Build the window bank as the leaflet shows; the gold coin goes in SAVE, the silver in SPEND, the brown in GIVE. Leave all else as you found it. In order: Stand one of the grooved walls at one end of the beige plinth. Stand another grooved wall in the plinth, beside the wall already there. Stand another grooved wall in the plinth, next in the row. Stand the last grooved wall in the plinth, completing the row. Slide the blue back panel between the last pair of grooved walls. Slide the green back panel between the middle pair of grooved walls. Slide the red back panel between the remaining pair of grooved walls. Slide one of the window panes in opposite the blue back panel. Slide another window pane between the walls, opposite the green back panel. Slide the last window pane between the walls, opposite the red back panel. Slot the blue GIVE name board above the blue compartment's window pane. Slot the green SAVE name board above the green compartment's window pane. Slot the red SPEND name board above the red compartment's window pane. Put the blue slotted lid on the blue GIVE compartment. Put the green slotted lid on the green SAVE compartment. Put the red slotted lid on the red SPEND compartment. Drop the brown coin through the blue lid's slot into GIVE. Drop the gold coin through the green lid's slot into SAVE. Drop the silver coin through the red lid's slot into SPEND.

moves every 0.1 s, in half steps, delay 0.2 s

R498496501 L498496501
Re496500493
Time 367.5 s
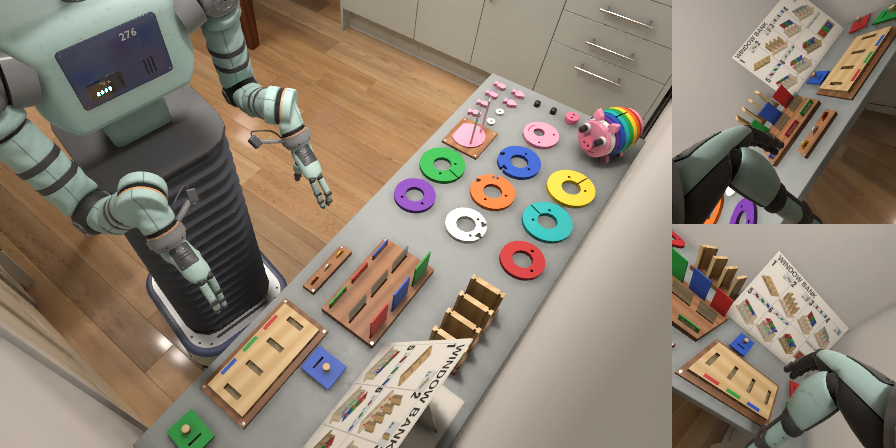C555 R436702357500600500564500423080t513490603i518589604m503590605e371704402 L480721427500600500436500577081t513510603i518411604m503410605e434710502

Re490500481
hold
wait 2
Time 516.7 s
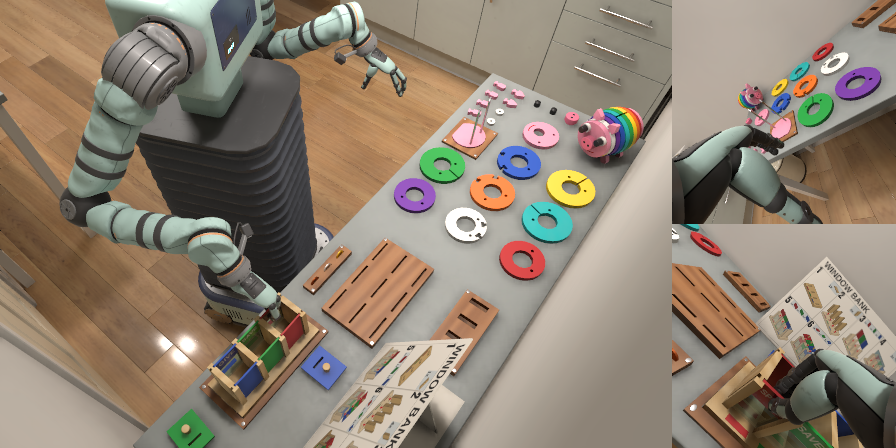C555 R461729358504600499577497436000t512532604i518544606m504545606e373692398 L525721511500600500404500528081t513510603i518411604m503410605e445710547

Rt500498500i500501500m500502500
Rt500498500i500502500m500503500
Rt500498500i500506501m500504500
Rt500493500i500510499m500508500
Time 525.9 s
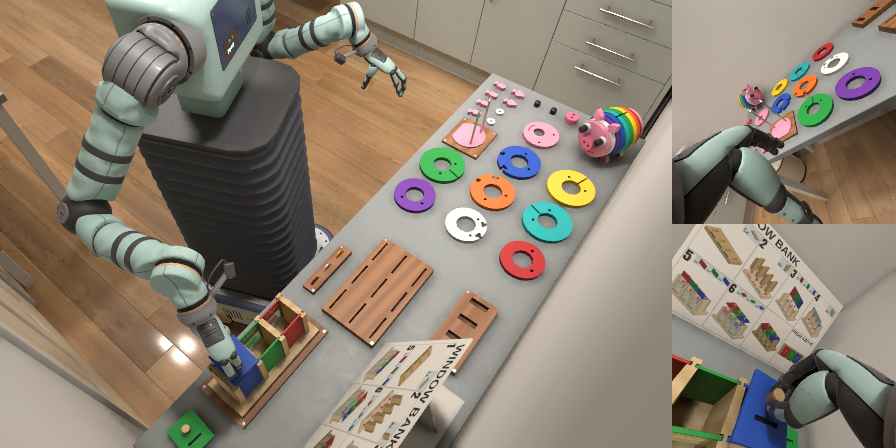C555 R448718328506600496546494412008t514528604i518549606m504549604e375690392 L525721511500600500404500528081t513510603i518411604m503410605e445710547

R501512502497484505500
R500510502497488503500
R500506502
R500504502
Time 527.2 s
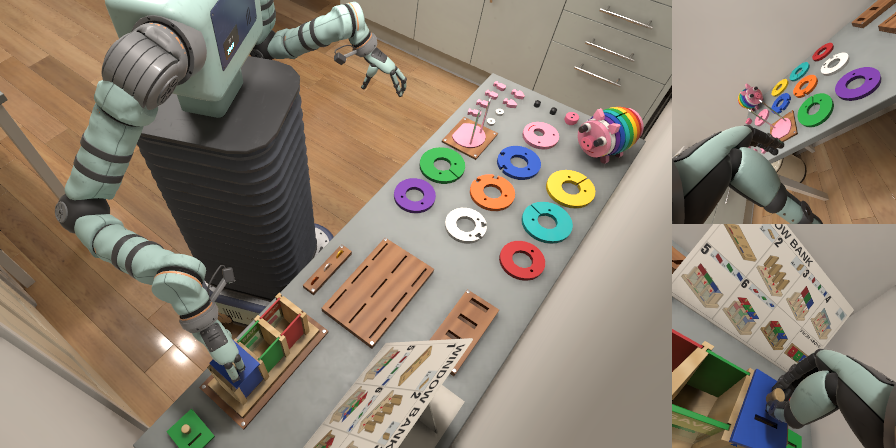C555 R448723328504600494553493416008t514528604i518549606m504549604e374690392 L525721511500600500404500528081t513510603i518411604m503410605e445710547

Rt500499500i500501500m500501500
Ri500502500m500502500
Rt500499499i500502500m500503500
Rt501498500i500502500m500503500
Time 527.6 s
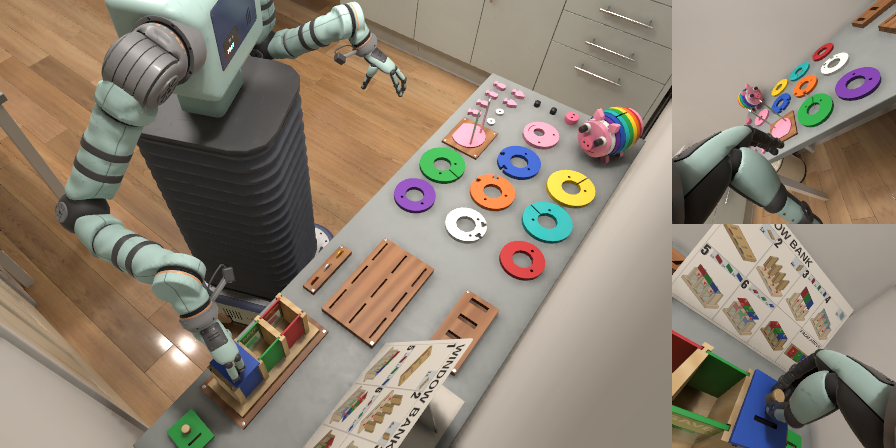C555 R448723328504600494553493416010t513527605i518550606m504549604e374690392 L525721511500600500404500528081t513510603i518411604m503410605e445710547

Rt500494500i500507500m500506501
Rt500493501i500509500m500507501
Rt499495500i500507499
hold
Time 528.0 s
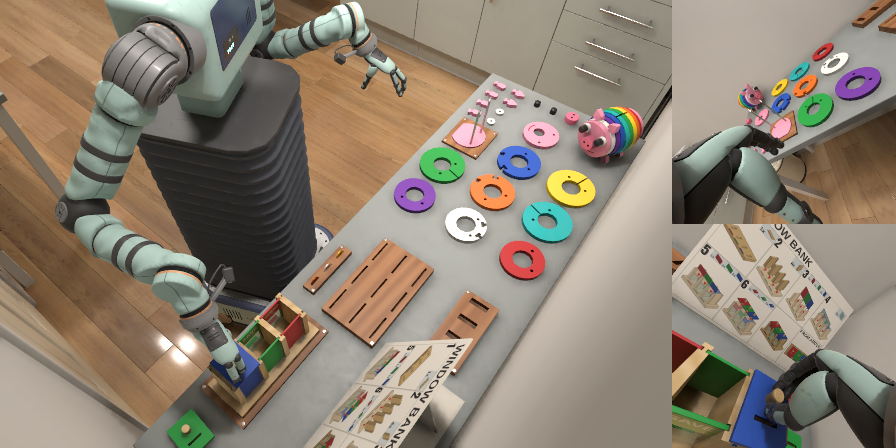C555 R448723328504600494553493416016t514524604i518553606m504553604e374690392 L525721511500600500404500528081t513510603i518411604m503410605e445710547

Ri500501500m500502500
R500494502t500498500i500501500m500502500
R500478502i500501500m500503500
R500464500t500498500i500501500
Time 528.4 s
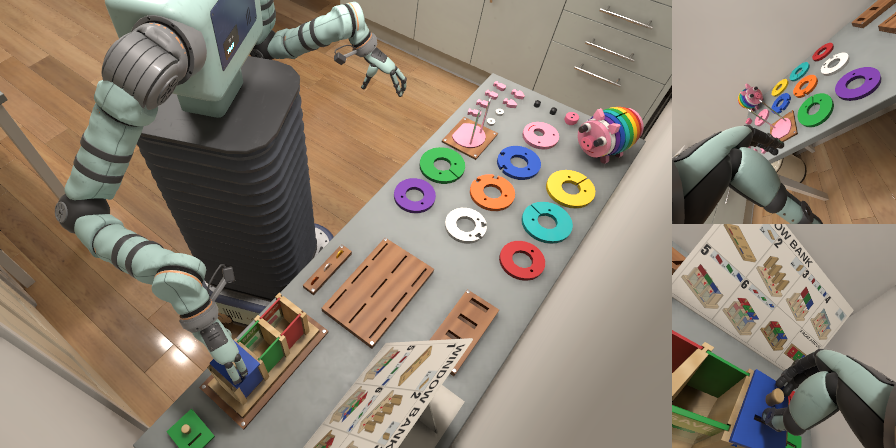C555 R448723328504600494553493416027t513520604i518560605m503559605e374690392 L525721511500600500404500528081t513510603i518411604m503410605e445710547

R500462500500508500500
R500468500500516500500
R497478497502526500500
R493486494502532500500
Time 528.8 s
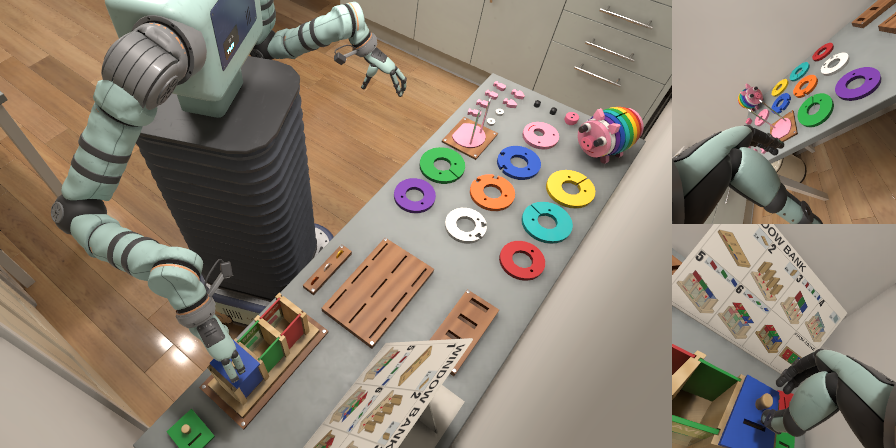C555 R448717328504600494551493414031t513518604i518561605m503562605e374688391 L525721511500600500404500528081t513510603i518411604m503410605e445710547

R490492491502534500500
R484496488502536500500
R481500485500536500500
R479504485500536500500
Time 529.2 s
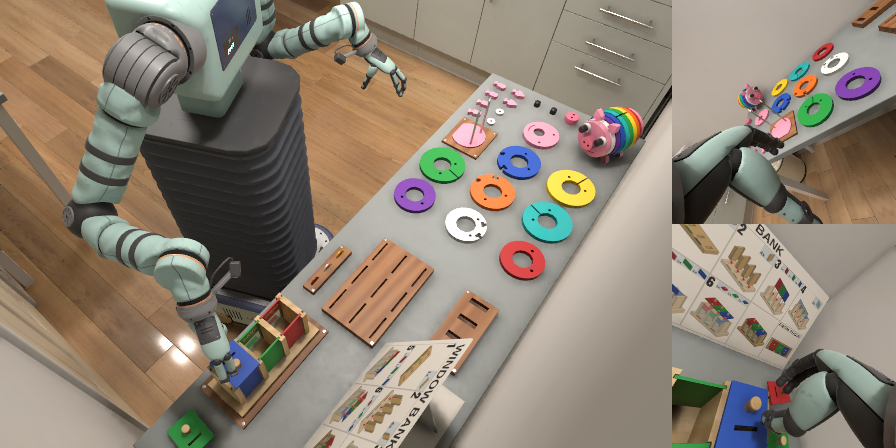C555 R446714326503600495530495405031t513517604i518561605m503562605e378692390 L525721511500600500404500528081t513510603i518411604m503410605e445710547

R478508482502536500500
R476512480502534500500
R474516479502534500500
R472516479502536500500
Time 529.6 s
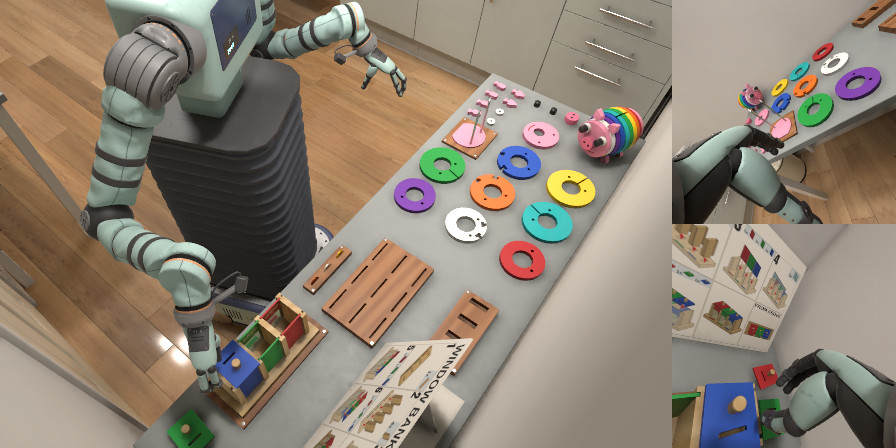C555 R441716322502600496503496400031t513517604i518561605m503562605e385696392 L525721511500600500404500528081t513510603i518411604m503410605e445710547

R473518477500536500500
R471524476500536502500
R471526476501534502500
R471528476502534500500
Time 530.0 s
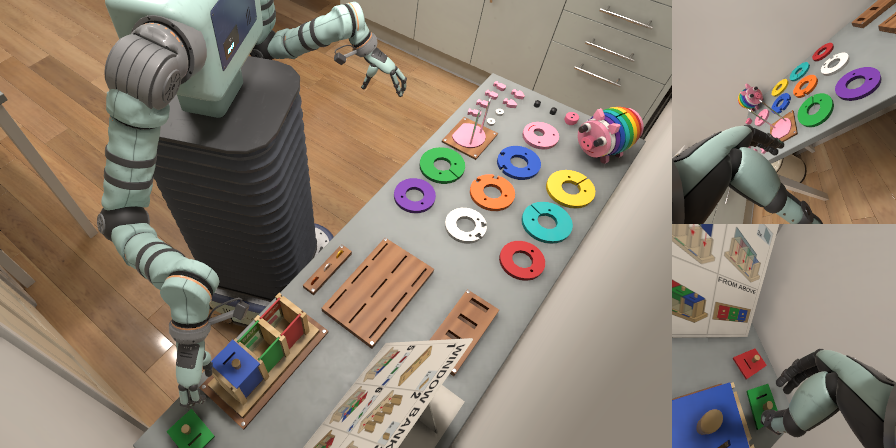C555 R435720317501600497476498403031t513517604i518561605m503562605e391699393 L525721511500600500404500528081t513510603i518411604m503410605e445710547

R471530476500536500500
R473532477500536500500
R475536477500534500500
R476538480500534500500e525498483
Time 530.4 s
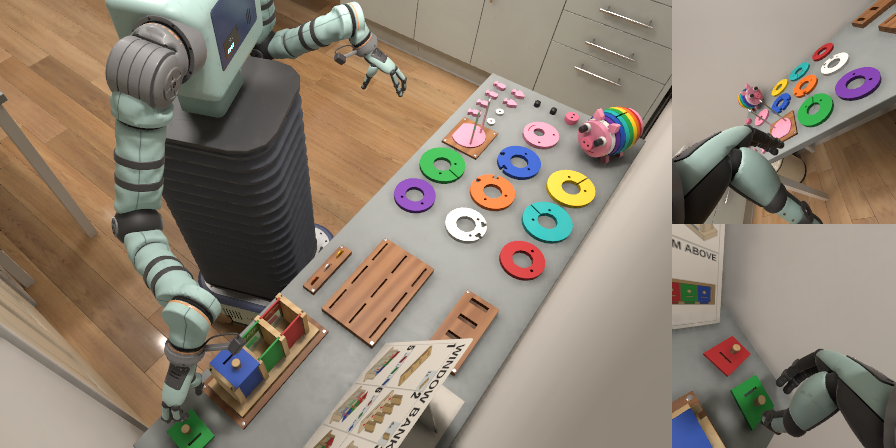C555 R429728311500600499450499413031t513517604i518561605m503562605e397701392 L525721511500600500404500528081t513510603i518411604m503410605e445710547

R480538483502536500500e527498482
R482538487502534500500
R489532493500526500500
R497524497500518500500
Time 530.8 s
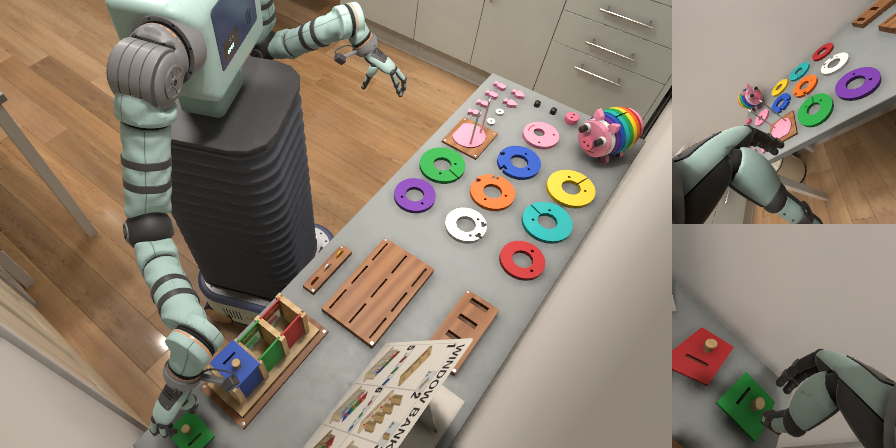C555 R423737306500600500428500430031t513517604i518561605m503562605e404701388 L525721511500600500404500528081t513510603i518411604m503410605e445710547

R500512500500510500500
R500500502
hold
hold
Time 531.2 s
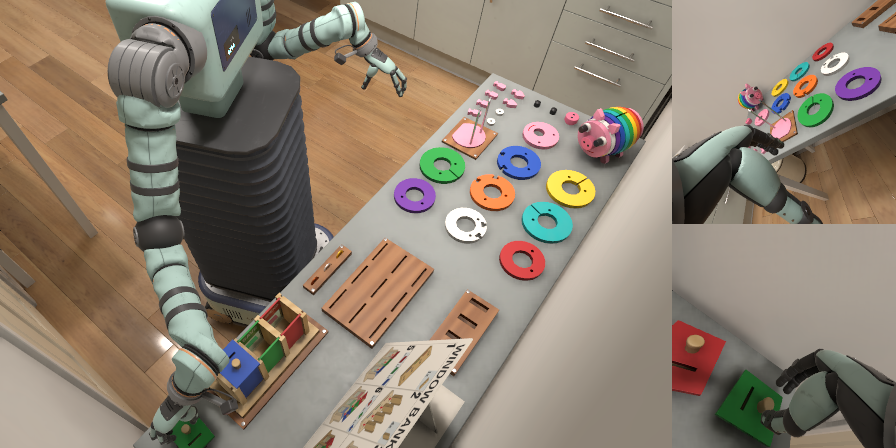C555 R422743305501600501419501442031t513517604i518561605m503562605e408701386 L525721511500600500404500528081t513510603i518411604m503410605e445710547

R499508506t500503500i500497500m500498500
R500520510t500505500i500495500m500495500
R501522506i500495500
R499518504t500504500i500495500m500495500
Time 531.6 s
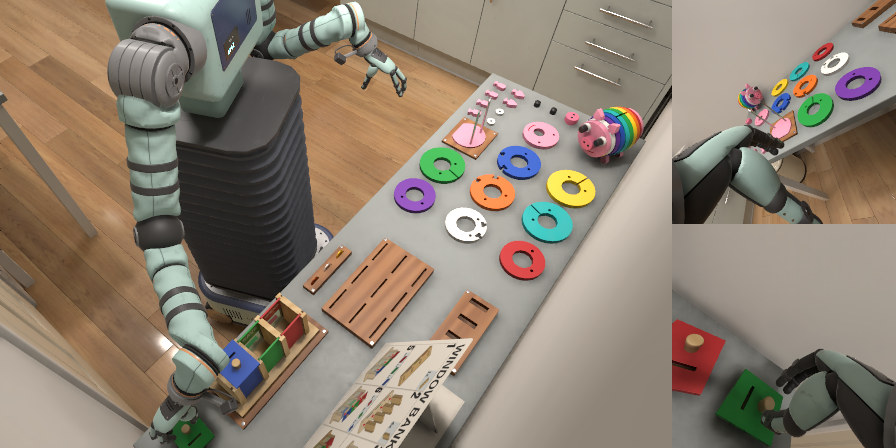C555 R422744306500600501419501442031t513518604i518561605m503561605e408701387 L525721511500600500404500528081t513510603i518411604m503410605e445710547

R500508502t500504500i500495500m500495500
Ri500494500m500495500
Rt500503500i500494500m500495500
Rt500503500i500495500m500495500
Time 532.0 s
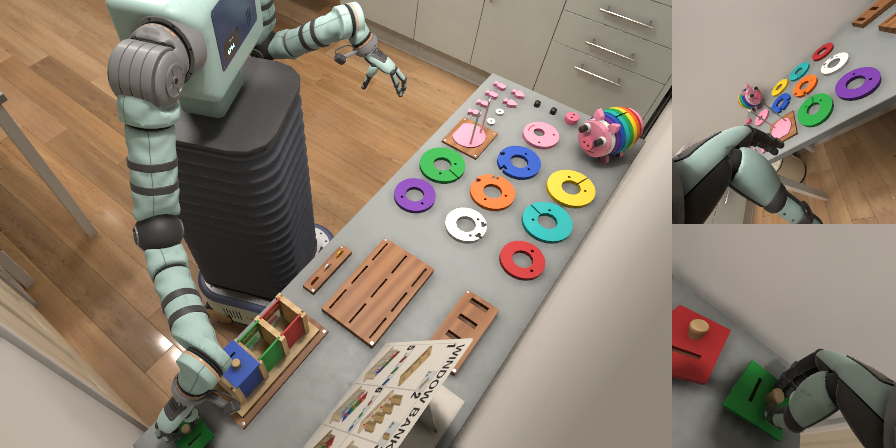C555 R422749306500600501419501442019t513523604i518554605m504555605e408701387 L525721511500600500404500528081t513510603i518411604m503410605e445710547

Rt500504500m500495500
Rt500501500i500498499m500501500
Rt500505498i500495498m500500499
Rt501508497i499493497m500499499
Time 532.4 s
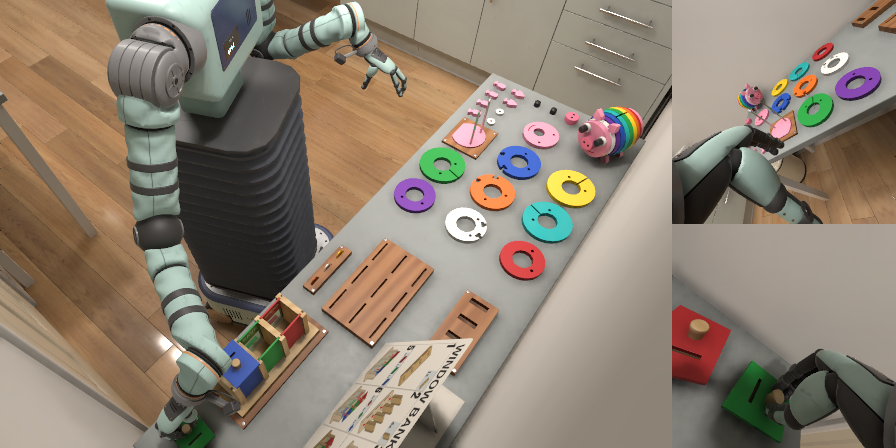C555 R422749306500600501419501442011t513526605i518549606m504549605e408701387 L525721511500600500404500528081t513510603i518411604m503410605e445710547

Rt501509497
Ri499493498
hold
R500494502
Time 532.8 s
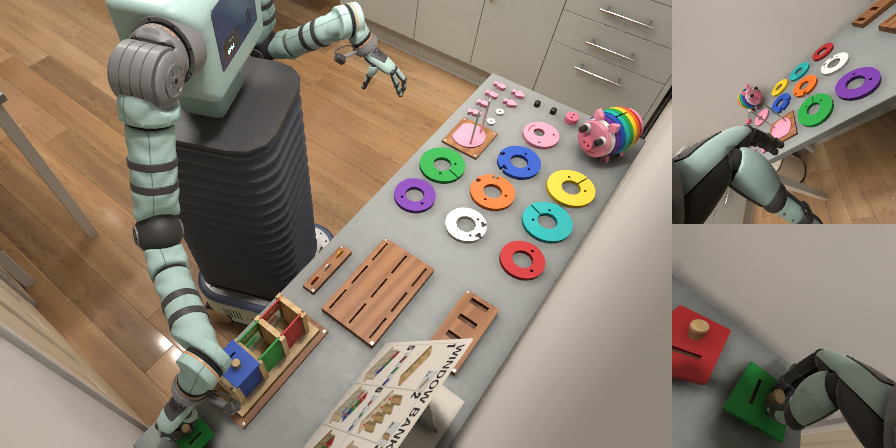C555 R422749306501600501419501442009t512527604i517549605m504548604e408701387 L525721511500600500404500528081t513510603i518411604m503410605e445710547

R500482502500494500500
R500468502500488500500
R499460504498478501500
R501456506500468500500e455494507
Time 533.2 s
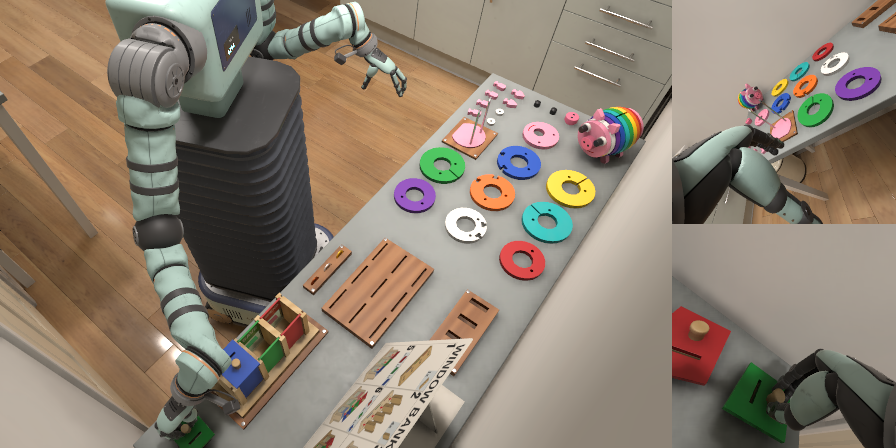C555 R422748306501600501420501440008t512528604i517549606m504548604e407701388 L525721511500600500404500528081t513510603i518411604m503410605e445710547

R502458507500464500500
R501460506500464500500
R502462509500464500500
R506464510500464500500
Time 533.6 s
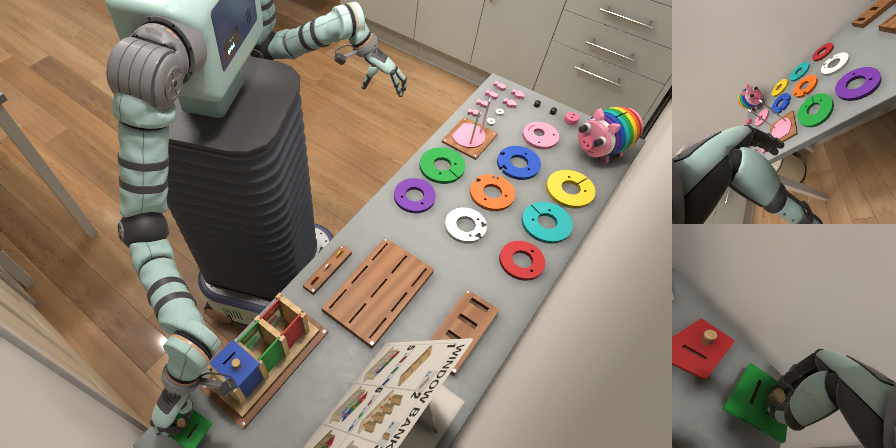C555 R422739307500600500435500424008t512528604i517549606m504548604e399700389 L525721511500600500404500528081t513510603i518411604m503410605e445710547

R508464510500464500500
R508466510500464500500
R507468512500464498500e453476497
R507468512500464498500
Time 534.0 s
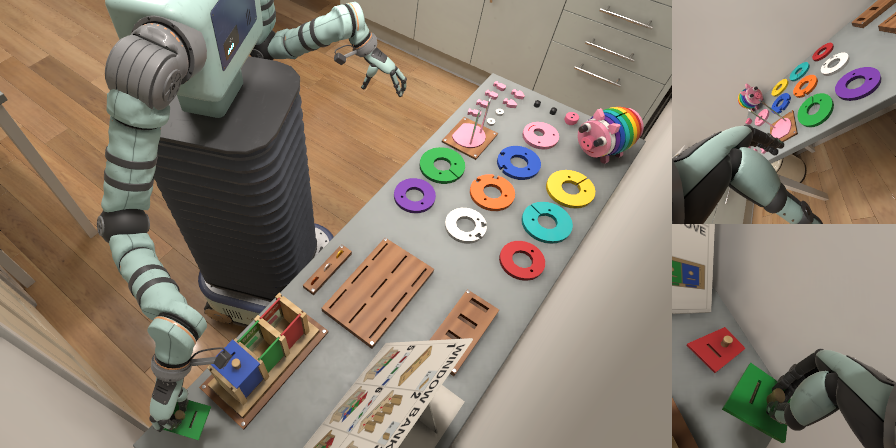C555 R423732309500600500458500409008t512528604i517549606m504548604e390698390 L525721511500600500404500528081t513510603i518411604m503410605e445710547

R509470513500464500500i500491497
R511472513500464500500
R513474514500464500500
R513476514502464500500
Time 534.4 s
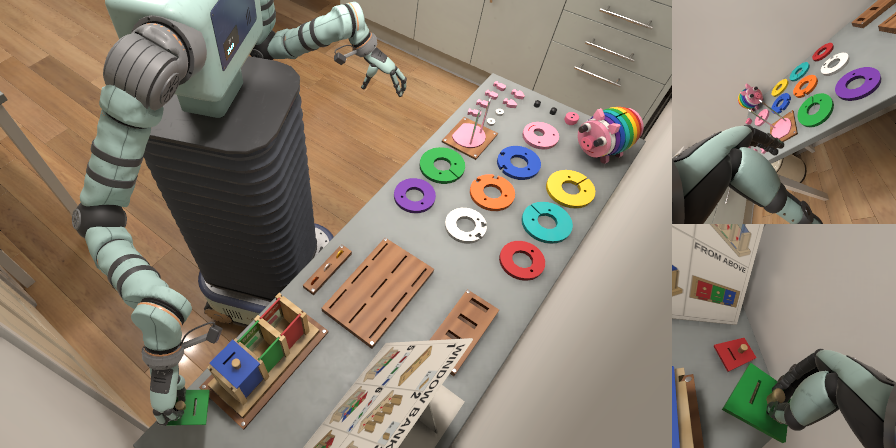C555 R425725311500600500486500401008t512528604i517549606m504548604e380693390 L525721511500600500404500528081t513510603i518411604m503410605e445710547

R513476514502464499500
R515476514500464498500
R515478516500464500500
R517478516500464500500t503506499i499493497
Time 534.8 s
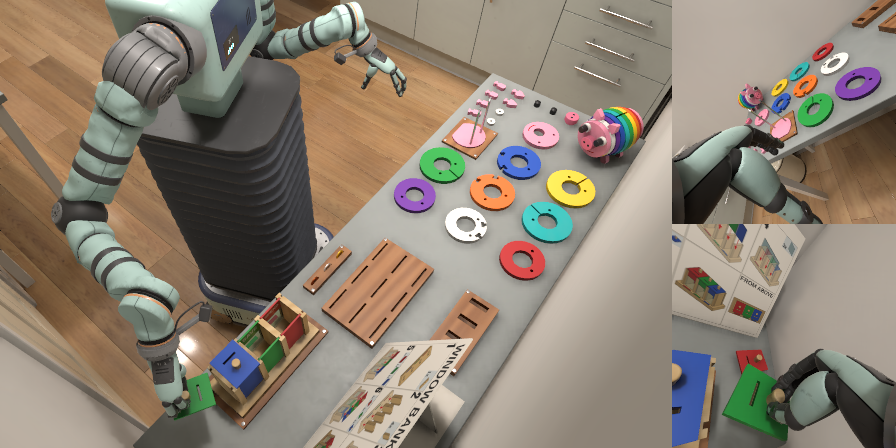C555 R428721314500600501514501401008t512528604i518548606m504548604e374687389 L525721511500600500404500528081t513510603i518411604m503410605e445710547

R518480517500464498500t503505499
R519482515500464498500t502504499i499494498
R519484515500464500500t502506499
R518484517500462500500t501504500i500496499m500501501
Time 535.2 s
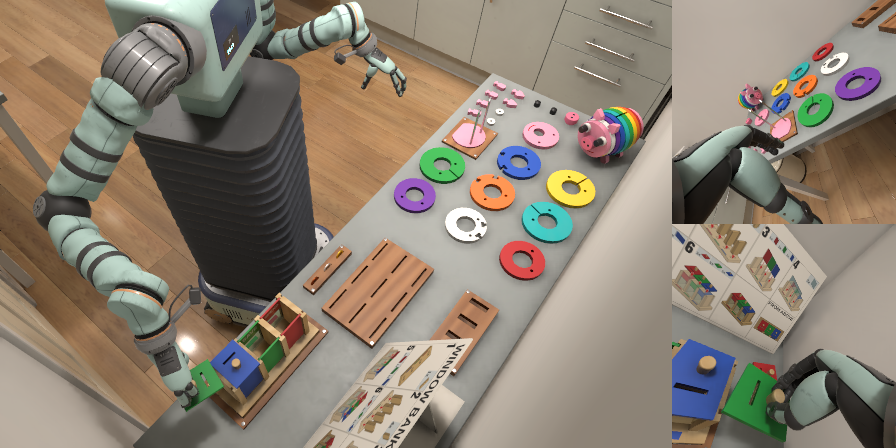C555 R432717317500600500541501409008t513527604i518548605m504548604e369682388 L525721511500600500404500528081t513510603i518411604m503410605e445710547

R518484519500464500500t501503500
R520484517500464500500t501504499m500501500
R520488517500464500500t501504499
R520488519502464499500
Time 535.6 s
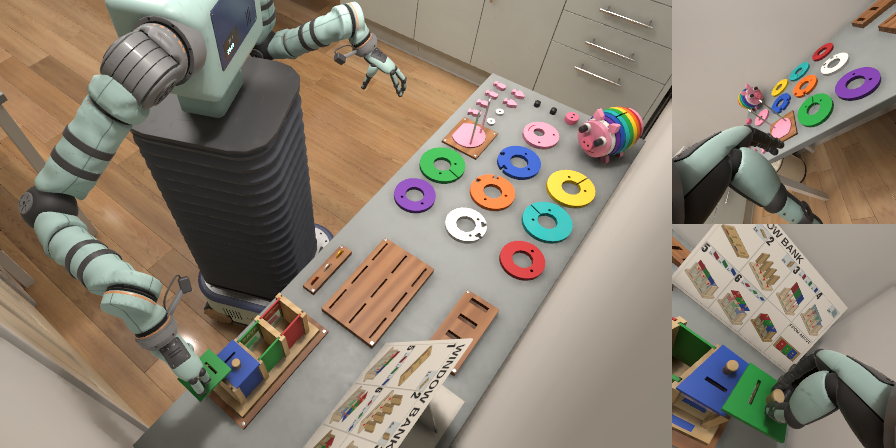C555 R436714320499600500565501424010t513526605i518549606m504549605e366677385 L525721511500600500404500528081t513510603i518411604m503410605e445710547

R520490519502464500500e503490486
R522490518500464500500
R522490520500464498500
R522492520500464500500
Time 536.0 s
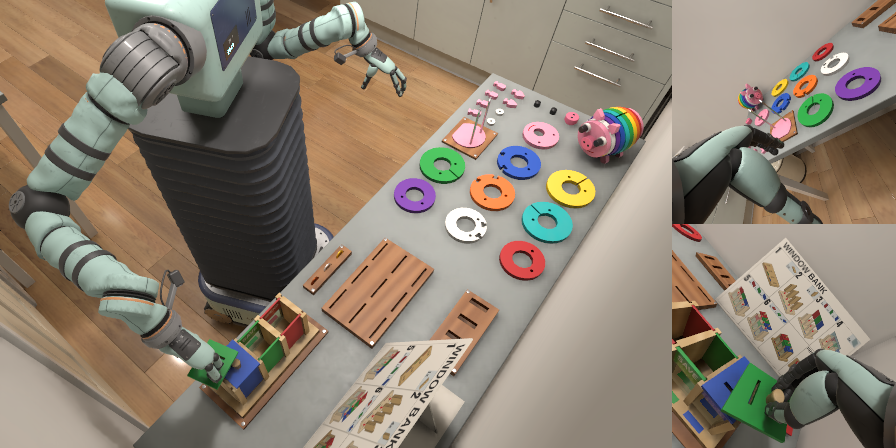C555 R440712324499600500584501445010t513526605i518549606m504549604e365674382 L525721511500600500404500528081t513510603i518411604m503410605e445710547

R520494519500464500500
R522494520500464500500
R522496520500464500500
R522496520500464500500
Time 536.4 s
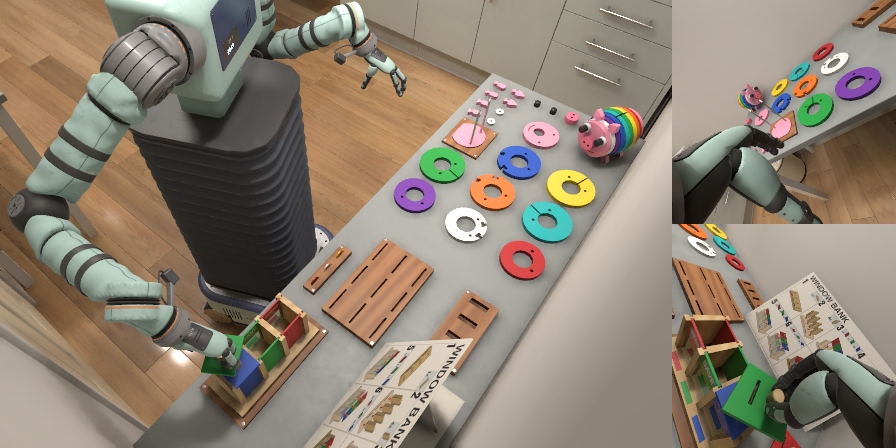C555 R445711328499600500596501471010t513526605i518549606m504549604e367672379 L525721511500600500404500528081t513510603i518411604m503410605e445710547

R522498520502464500500e521502482
R520498519502464500500
R520500519500462500500
R520502519500464500500
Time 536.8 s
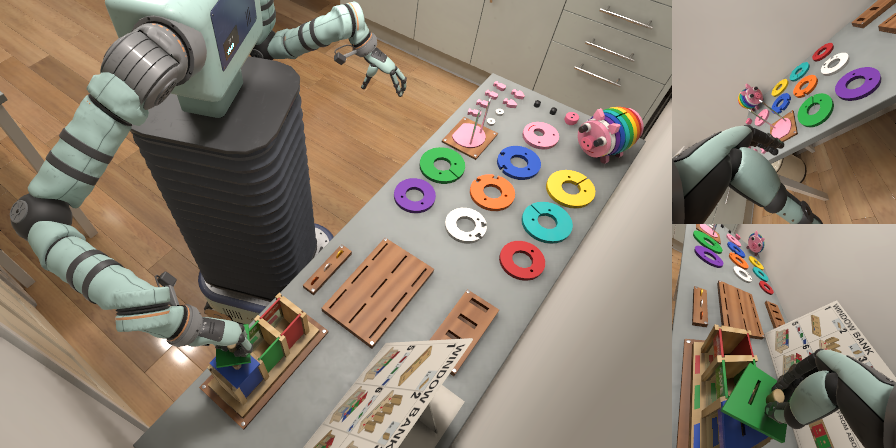C555 R450711332499600500600501499010t513526605i518549606m504549604e370671375 L525721511500600500404500528081t513510603i518411604m503410605e445710547

R520504519500464500500
R518504517500464500500
R517506516500464500500
R517508516500464500500
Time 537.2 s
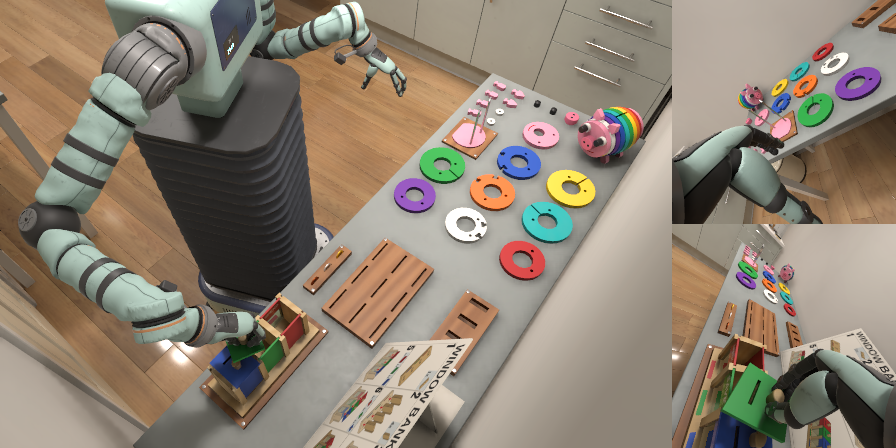C555 R454712336499600500596501527010t513526605i518549606m504549604e375671371 L525721511500600500404500528081t513510603i518411604m503410605e445710547

R515512516500464500500
R511516513500466500500
R506518508500474500500
R503518505500484500500
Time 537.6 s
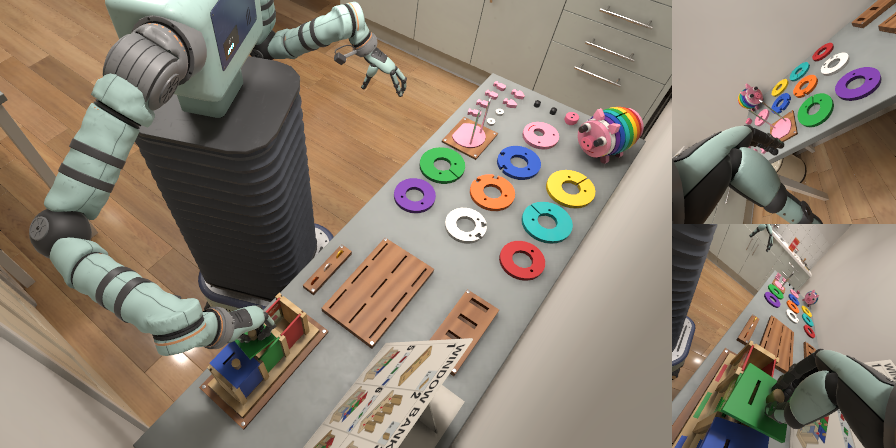C555 R457715339499600500585501553010t513526605i518549606m504549604e381671367 L525721511500600500404500528081t513510603i518411604m503410605e445710547

R501510504500492500500
hold
hold
R500500502505502503500
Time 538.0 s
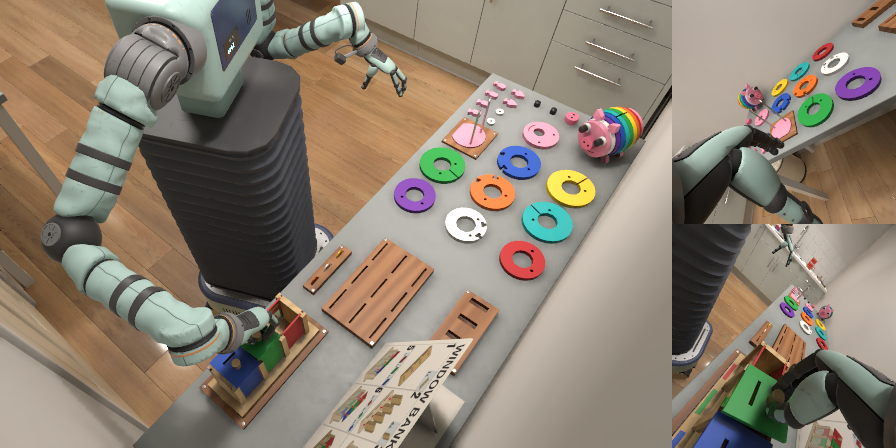C555 R458719340500600500576501565010t513526605i518548606m504549604e385672366 L525721511500600500404500528081t513510603i518411604m503410605e445710547

R502504500513504505500
R502504500513506505500
R502502500509504504500
R501500502503502503500
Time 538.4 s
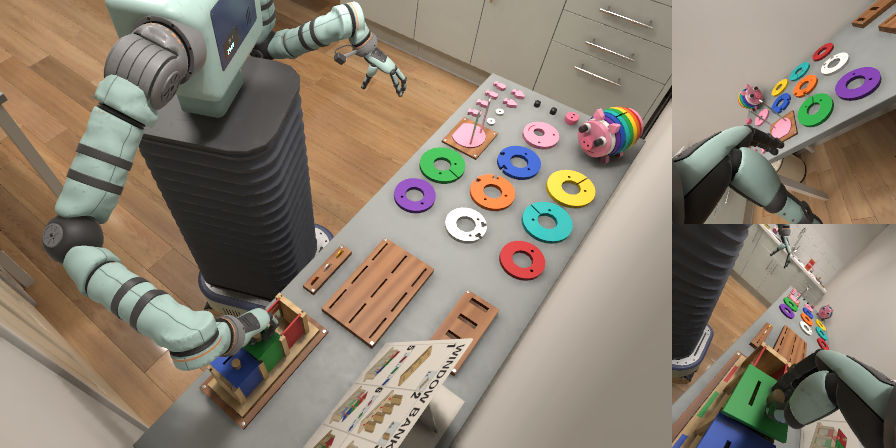C555 R458720340497600505577499564010t513526605i518548606m504549604e386672365 L525721511500600500404500528081t513510603i518411604m503410605e445710547

R500502502
R500504502500500500500
R500506502
R500506502
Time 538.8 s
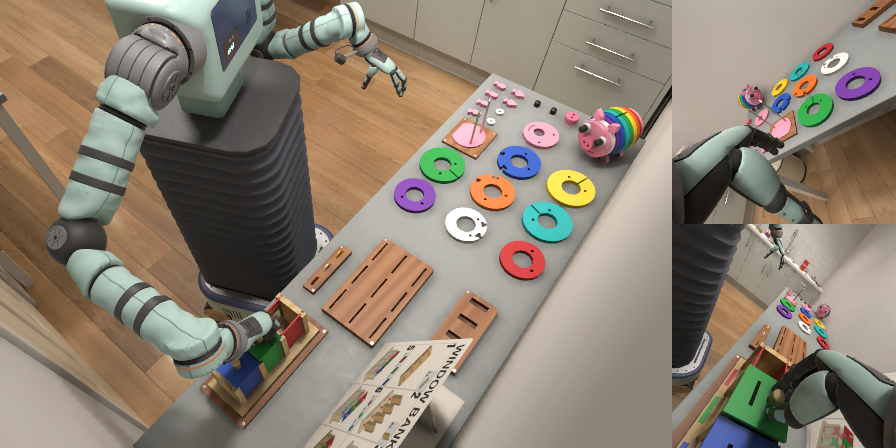C555 R459721340495600509579498562010t513526605i518548606m504549604e388672364 L525721511500600500404500528081t513510603i518411604m503410605e445710547

R500506502
hold
hold
hold
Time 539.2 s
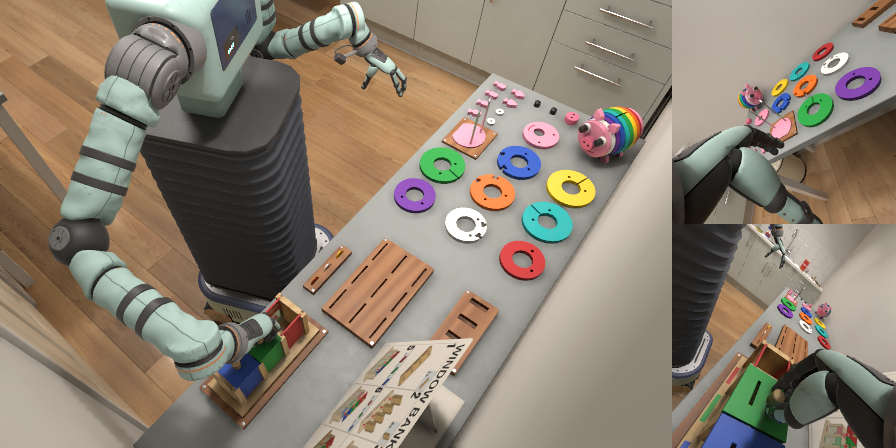C555 R459723340495599509578498562010t513526605i518548606m504549604e388673364 L525721511500600500404500528081t513510603i518411604m503410605e445710547

Rt501502499i500498499
Rt501500500i500499500
R500494502t500499500i500501500m500501500
Rt500498500i500502500m500502500
Rt500498500i500503500m500503500
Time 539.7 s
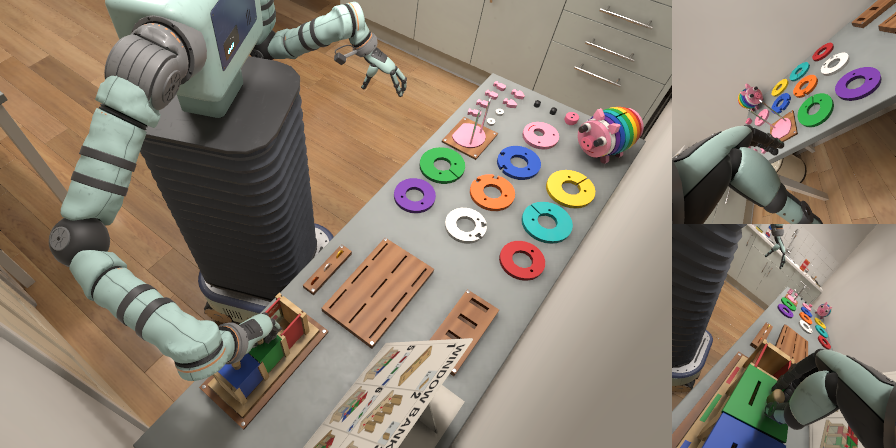C555 R459723340495599509578498562010t513526604i518549606m504549604e388673364 L525721511500600500404500528081t513510603i518411604m503410605e445710547

Rt500497500i500503500m500504500
Rt500493500i500509500m500508501
Rt500495500
Rt500497500m500505501
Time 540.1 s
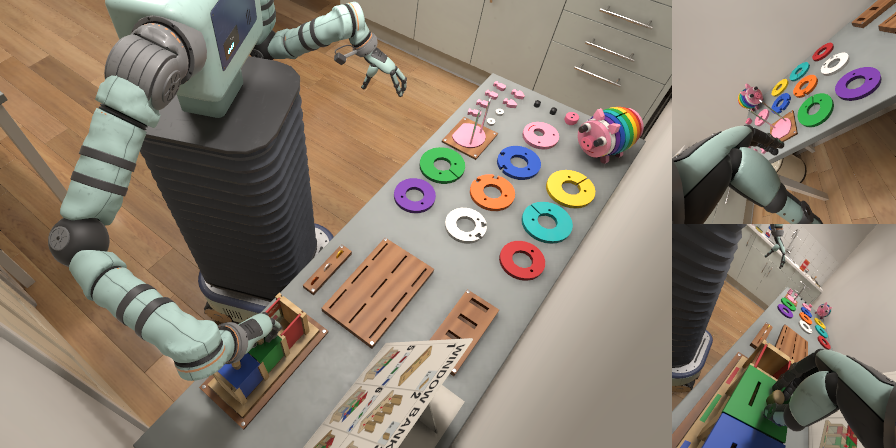C555 R459723340495599509578498562016t513523605i518552606m503552604e388673364 L525721511500600500404500528081t513510603i518411604m503410605e445710547

hold
R501492502t500499500i500502500m500502500
R500474502t500498500i499502500m500503500e497494497
R498456500500504500500
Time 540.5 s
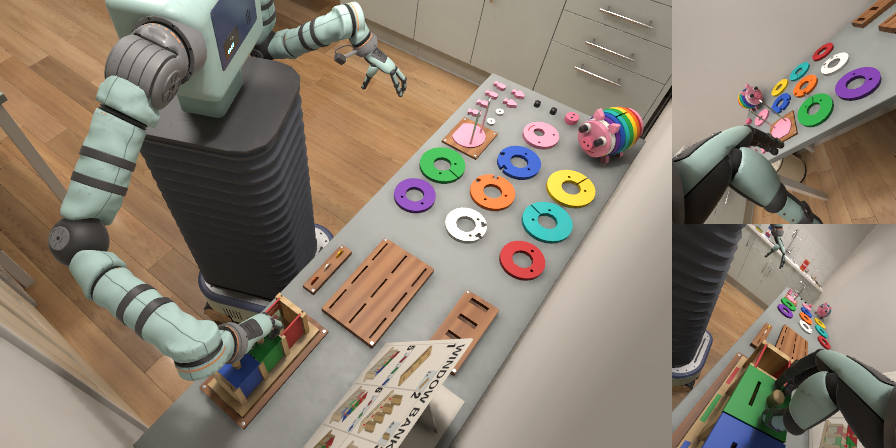C555 R459723340495599509578498562027t513519605i518559606m503559605e388673364 L525721511500600500404500528081t513510603i518411604m503410605e445710547

R496448493500516500500
R494446484498526501500
R490458473498532501500
R486472464498536500500
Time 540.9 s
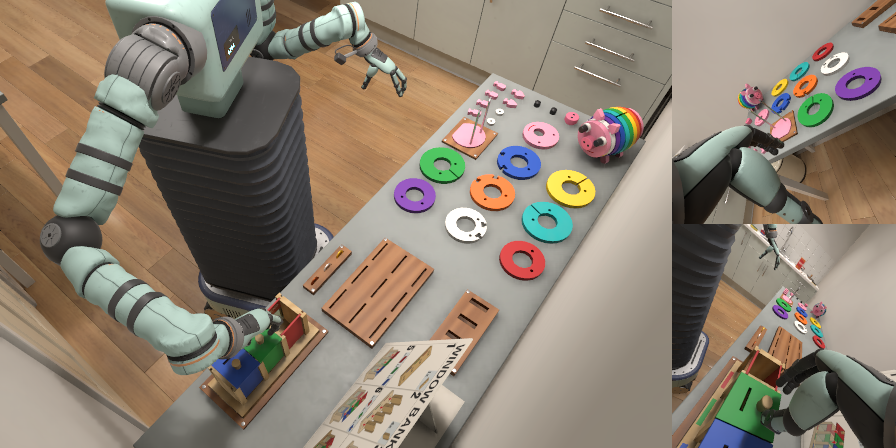C555 R458715339496600509582498557031t513517605i517561606m503561606e386669363 L525721511500600500404500528081t513510603i518411604m503410605e445710547

R485484459496536499500
R485490459496536499500
R483494459496538499500
R486498457496538499500
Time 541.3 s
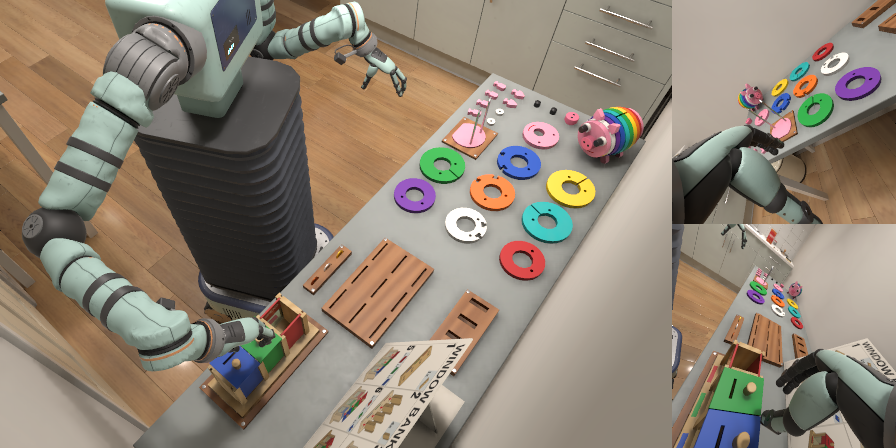C555 R456709331498600508594499534032t513517605i517561606m503562606e381666364 L525721511500600500404500528081t513510603i518411604m503410605e445710547

R486504457496536499500
R485508459496536499500
R485510459496536501500
R487512462496536501500e498514510
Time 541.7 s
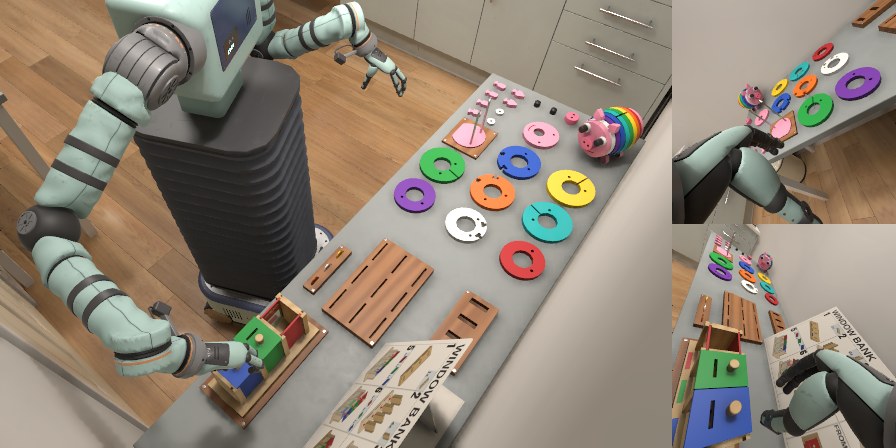C555 R452709321501600506600499506032t513517605i517561606m503562606e378666366 L525721511500600500404500528081t513510603i518411604m503410605e445710547

R487514462496538501500e500516510
R487516462496538499500
R488520464496536499500
R488522464498536501500
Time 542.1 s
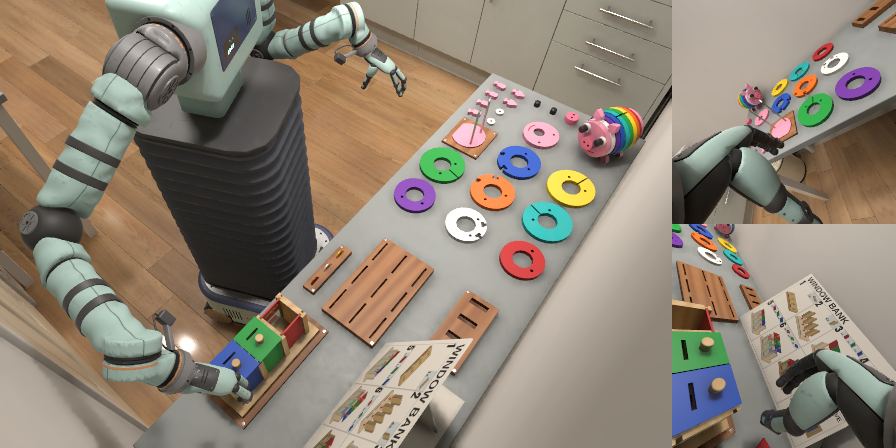C555 R449712312501600503597499477032t513517605i517561606m503562606e378669368 L525721511500600500404500528081t513510603i518411604m503410605e445710547

R488522464498536501500
R490524467498536501500
R489526469500538502500
R489528469500538502500
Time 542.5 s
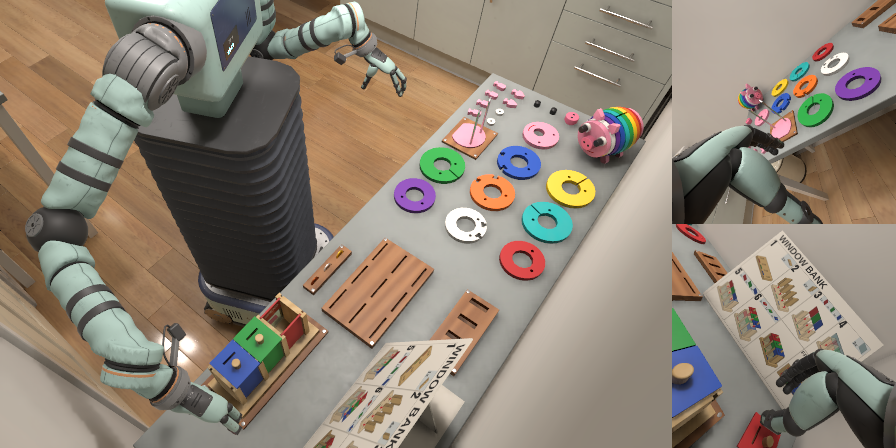C555 R446718303502600501587499451032t513517605i517561606m503562606e379671369 L525721511500600500404500528081t513510603i518411604m503410605e445710547

R489528469500536502500
R491530469500536502500
R491532471500538502500
R492532473500538502500
